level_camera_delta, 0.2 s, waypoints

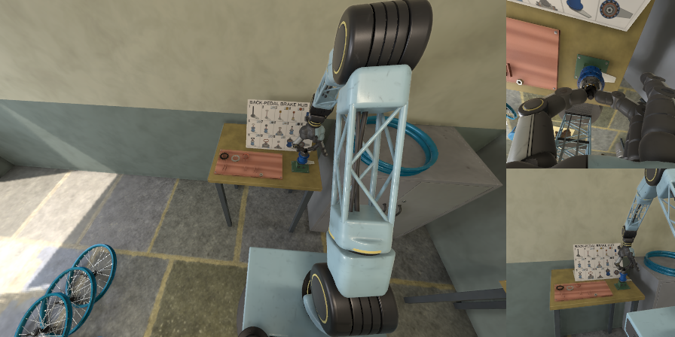R 278 730 679, -1 100 0, 100 1 6, 12, tips 0 -18 158, 30 95 176, 0 17 159, -30 102 174. Camera 866, 0 79 61, 100 0 0

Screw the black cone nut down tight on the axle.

R502502501499554500488t500506498i500500500m500496498r500505496
